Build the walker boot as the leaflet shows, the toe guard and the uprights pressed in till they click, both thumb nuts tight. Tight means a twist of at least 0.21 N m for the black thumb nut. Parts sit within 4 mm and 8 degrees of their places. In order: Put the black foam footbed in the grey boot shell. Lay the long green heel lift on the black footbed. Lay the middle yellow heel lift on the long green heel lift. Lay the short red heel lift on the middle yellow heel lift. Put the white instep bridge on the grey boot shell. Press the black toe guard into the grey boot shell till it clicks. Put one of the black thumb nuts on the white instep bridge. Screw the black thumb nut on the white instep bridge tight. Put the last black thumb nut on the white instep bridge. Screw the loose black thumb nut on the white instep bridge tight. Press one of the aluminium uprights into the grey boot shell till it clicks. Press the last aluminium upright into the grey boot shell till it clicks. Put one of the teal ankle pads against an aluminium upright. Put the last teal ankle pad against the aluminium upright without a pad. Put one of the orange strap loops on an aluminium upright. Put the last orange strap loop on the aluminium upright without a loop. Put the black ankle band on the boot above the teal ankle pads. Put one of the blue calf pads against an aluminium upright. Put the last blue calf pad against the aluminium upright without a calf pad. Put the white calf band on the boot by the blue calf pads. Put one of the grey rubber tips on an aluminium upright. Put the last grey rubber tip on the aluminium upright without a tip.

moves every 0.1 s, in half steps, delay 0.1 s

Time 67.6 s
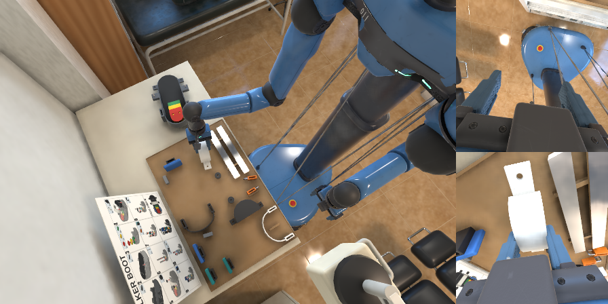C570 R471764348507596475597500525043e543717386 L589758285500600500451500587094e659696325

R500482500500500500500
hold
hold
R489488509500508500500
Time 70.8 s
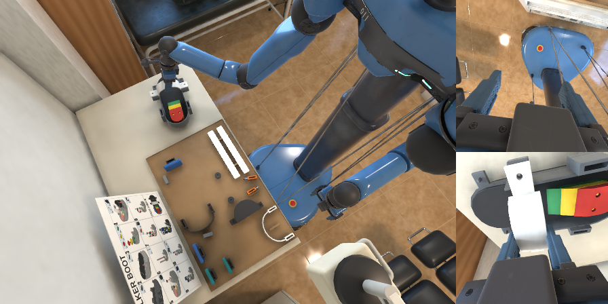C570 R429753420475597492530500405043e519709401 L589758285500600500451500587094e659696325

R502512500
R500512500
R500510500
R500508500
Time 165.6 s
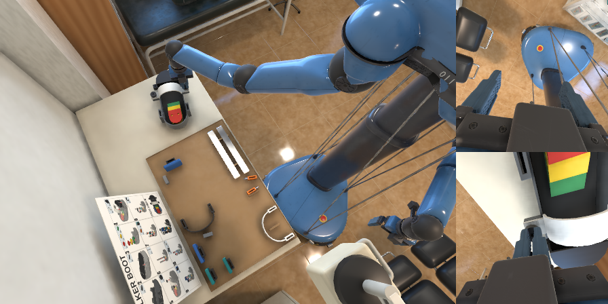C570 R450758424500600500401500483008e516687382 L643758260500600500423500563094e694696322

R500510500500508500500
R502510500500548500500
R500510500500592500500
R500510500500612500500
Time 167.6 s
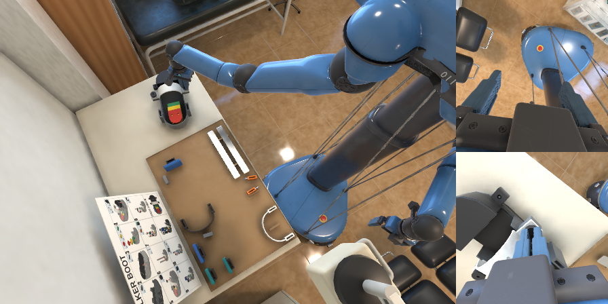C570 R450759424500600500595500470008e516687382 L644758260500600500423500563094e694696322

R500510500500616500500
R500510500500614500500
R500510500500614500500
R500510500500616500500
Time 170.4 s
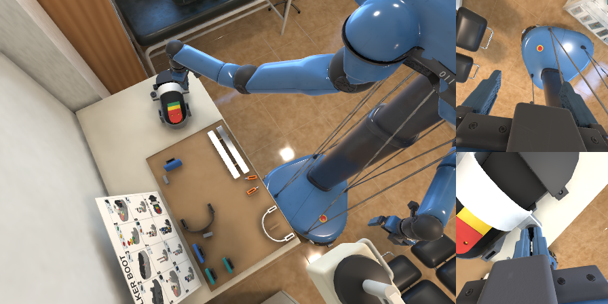C570 R450758424499600500518500598008e517687382 L643758260500600500423500563094e694696322

R500500500500386500500
R500500500500388500500
R500500500502388500500
R500498500502386500500
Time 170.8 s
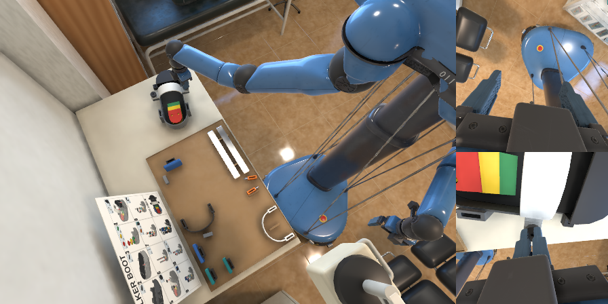C570 R450758424500600500437500578008e516687382 L643758260500600500423500563094e694696322

R500500500500386500500
R500500500500388500500
R500500500500394500500
R500500500500434500500
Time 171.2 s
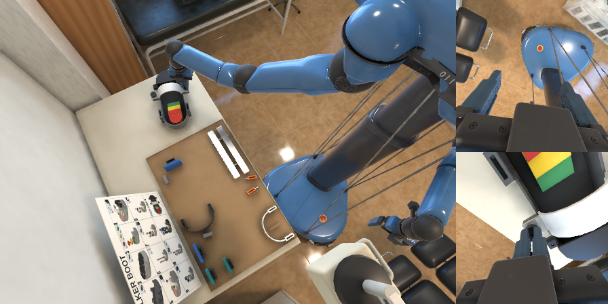C570 R450758424500600500400500502008e516687382 L643758260500600500423500563094e694696322

R500498500500478500500
hold
hold
R500506500
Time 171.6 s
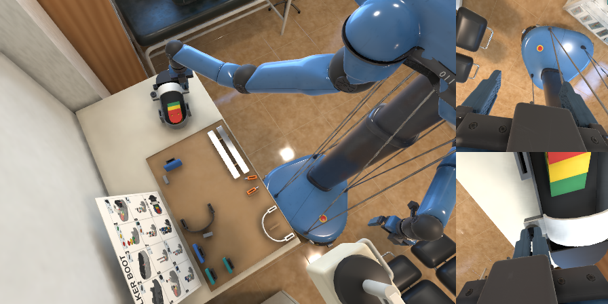C570 R450758424500600500401500483008e516687382 L643758260500600500423500563094e694696322

R500512500500508500500
R500510500500548500500
R500510500500592500500
R500510500500612500500
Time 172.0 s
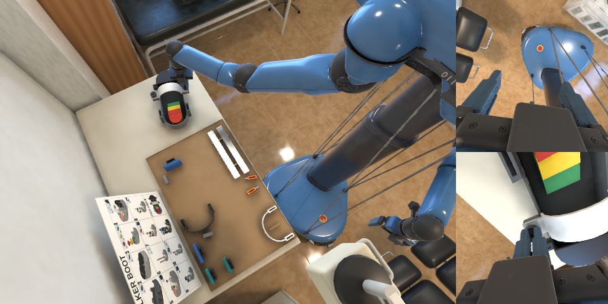C570 R450759424500600500400500508008e516686382 L644758260500600500423500563094e694696322

R500510500500614500500
R500510500500616500500
R500510500500616500500
R500510500500616500500
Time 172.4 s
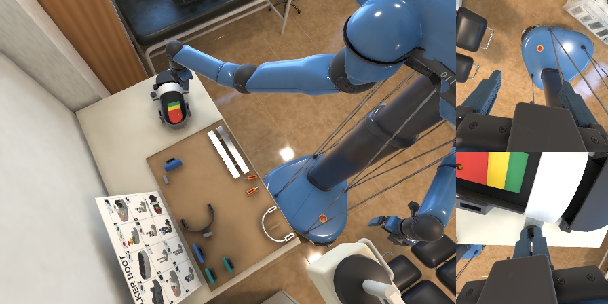C570 R450759424500600500442500581008e516687382 L644758260500600500423500563094e694696322

R500510500500614500500
R500510500500614500500
R500510500500616500500
R500510500500616500500
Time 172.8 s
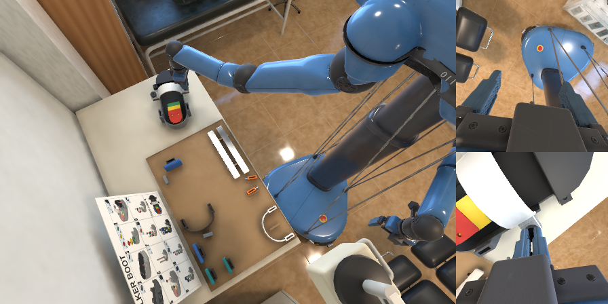C570 R449759424500600500514500599008e516687382 L644758260500600500423500563094e694696322

R502510500500614500500
R502510500500616500500
R502510500500616500500
R502510500500616500500
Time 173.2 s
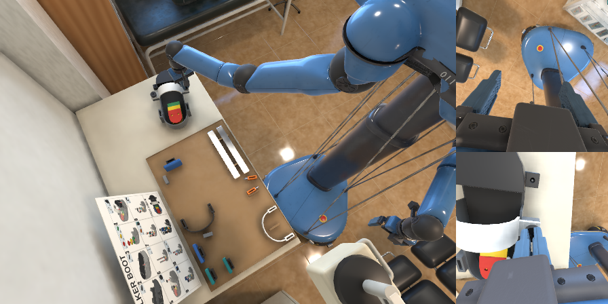C570 R449759424500600500590500543008e516687382 L644758260500600500423500563094e694696322

R502510500500614500500
R502510500500614500500
R502510500500616500500
R502510500500616500500
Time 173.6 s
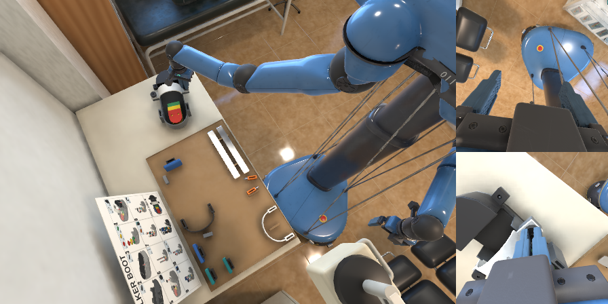C570 R449759424500600500591500459008e516687382 L644758260500600500423500563094e694696322

R502510500500614500500
R502510500500614500500
R500510500500616500500
R500510500500616500500
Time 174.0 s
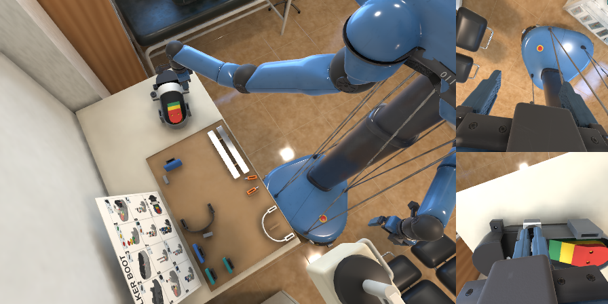C570 R449759424500600500528500404008e516687382 L644758260500600500423500563094e694696322

R500510500500608500500
R500510500500568500500
hold
R500510500500504500500
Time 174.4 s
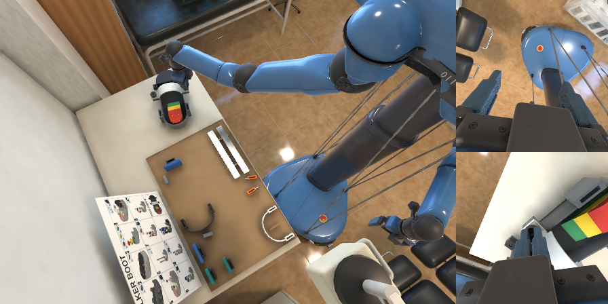C570 R450759424500600500467500406008e516686382 L644758260500600500423500563094e694696322

hold
R500508500
R500504500
R500498500500492500500
R500496500500452500500
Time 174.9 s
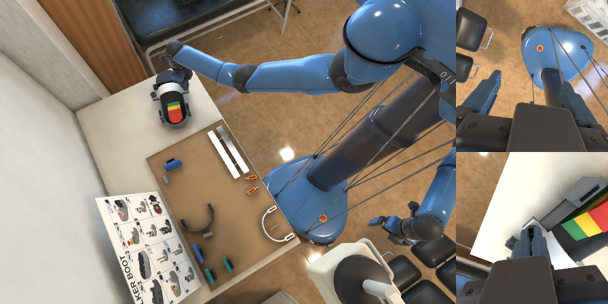C570 R450759424500600500466500406008e516687382 L643758260500600500423500563094e694696322

R502498500500410500500
R502498500500392500500
R502498500500388500500
R500498500500386500500
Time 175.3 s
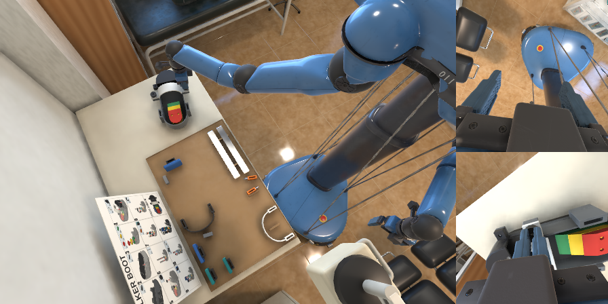C570 R450759424500600500523500403008e516687382 L643758260500600500423500563094e694696322

R500500500500386500500
R498500500500386500500
R500500500500386500500
R500500500500386500500
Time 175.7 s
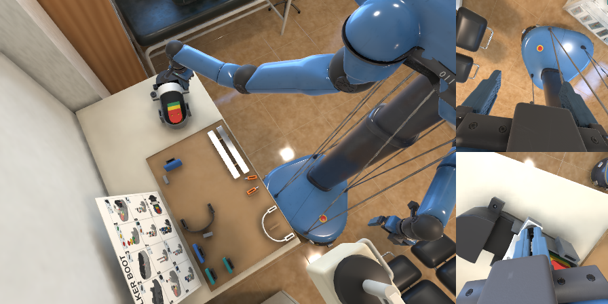C570 R450759424500600500589500455008e516687382 L643758260500600500423500563094e694696322

R502500498500386500500
R500498500500386500500
R500500500500386500500
R500500500500388500500
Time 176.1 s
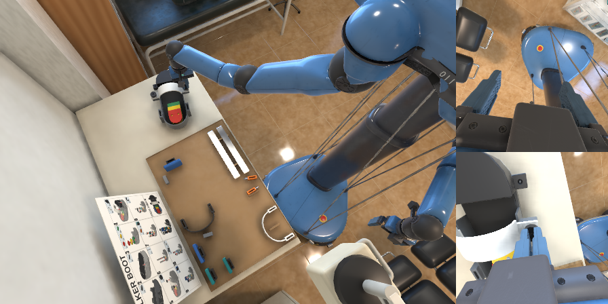C570 R450759424500600500592500540008e516687382 L643758260500600500423500563094e694696322

R500500500500388500500
R500500500500386500500
R500500500500386500500
R500498500500386500500
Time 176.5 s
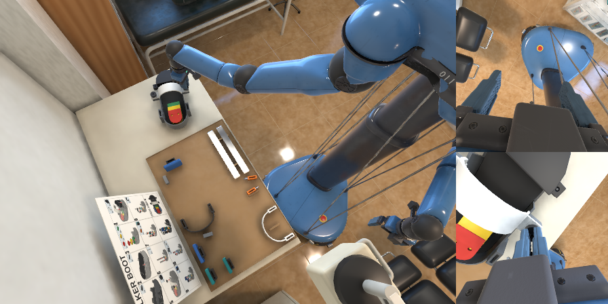C570 R450759424500600500529500596008e516687382 L643758260500600500423500563094e694696322

R500498500500386500500
R500500500500388500500
R500500500502388500500
R500500500502386500500
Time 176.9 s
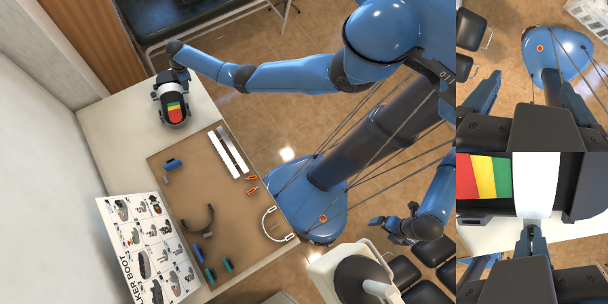C570 R450759424500600499446500584008e516687382 L643758260500600500423500563094e694696322

R502500498500386500500
R500498500500386500500
R500500500500394500500
R500500500500436500500
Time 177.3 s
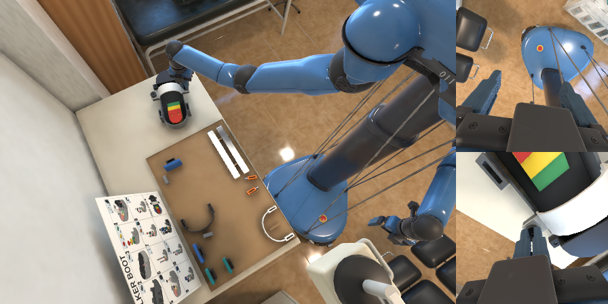C570 R450759424500600500401500512008e516687382 L643758260500600500423500563094e694696322

R500500500500478500500
hold
hold
R500504500
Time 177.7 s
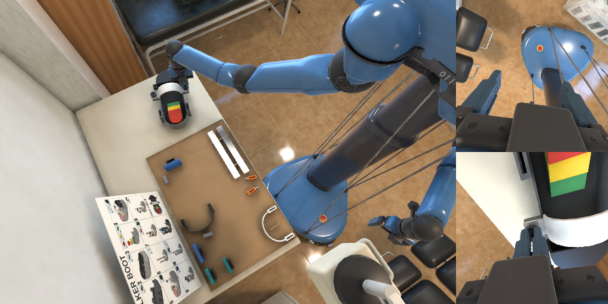C570 R450759424500600500401500483008e516687382 L643758260500600500423500563094e694696322

R500510500500508500500
R500510500500548500500
R500510500500592500500
R502510500500612500500
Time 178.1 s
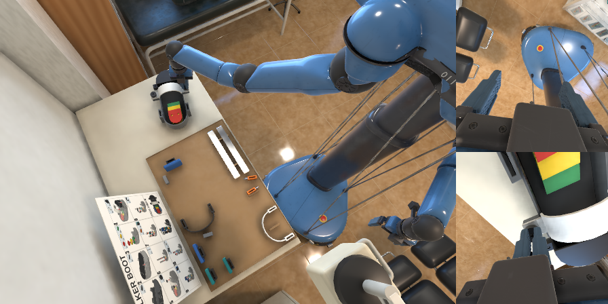C570 R449759424500600500400500508008e516686382 L644758260500600500423500563094e694696322

R502510500500614500500
R502510500500614500500
R502510500500616500500
R502510500498616500500
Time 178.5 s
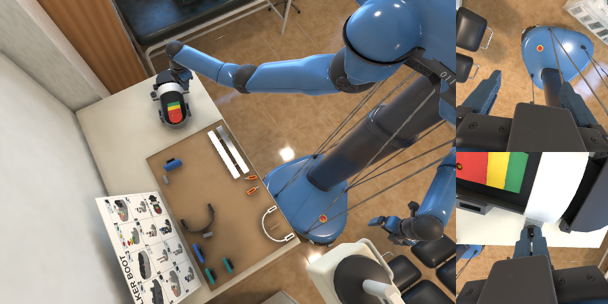C570 R449759424499600500441499581008e516687382 L644758260500600500423500563094e694696322

R500510500498616500500
R500510500500616498500
R502510500500614498500
R502510500500614500500
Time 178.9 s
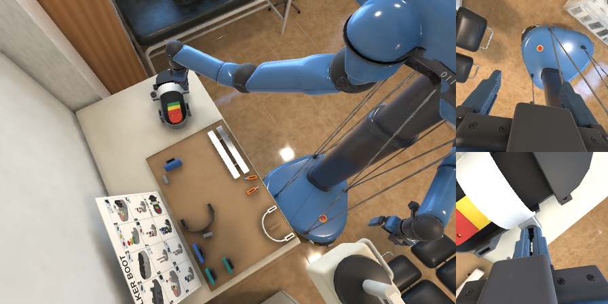C570 R449759424500600500525500597008e516686382 L644758260500600500423500563094e694696322

R500510500500616500500
R500510500500616500500
R500510500500616500500
R500510500500614500500
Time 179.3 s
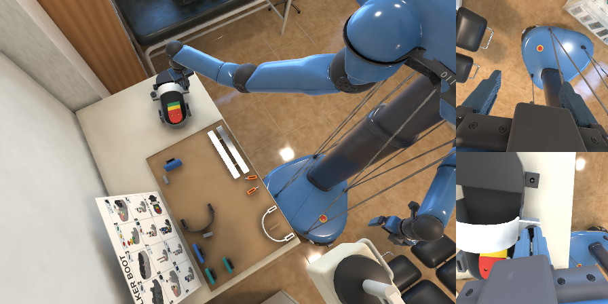C570 R450759424500600500590500544008e516686382 L644758260500600500423500563094e694696322

R500510500500614500500
R500510500500616500500
R500510500500616500500
R500510500500616500500
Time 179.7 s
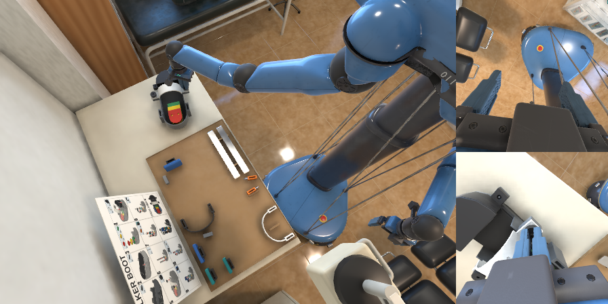C570 R450759424500600500591500459008e516686382 L644758260500600500423500563094e694696322

R500510500500614500500
R502510500500614500500
R502510500500616500500
R500510500500616500500
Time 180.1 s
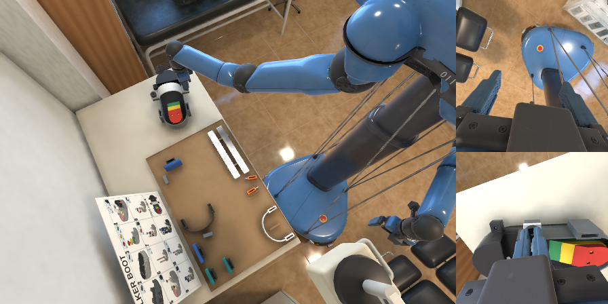C570 R450759424500600500528500404008e516687382 L644758260500600500423500563094e694696322

R500510498500606500500
R500510498500566500500
hold
R498510498500504500500
